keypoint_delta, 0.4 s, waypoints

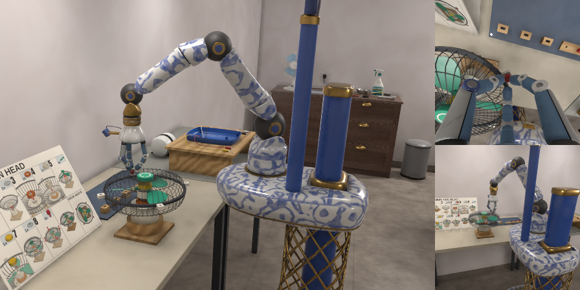R -276 505 1438, 0 100 0, 55 0 84, 14, tips 0 -15 146, 11 7 146, -14 8 146. Base. Camera 682, 1 28 96, 100 -4 0

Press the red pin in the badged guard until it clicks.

R499502499503499504498499497t500499500i496498500m499501500
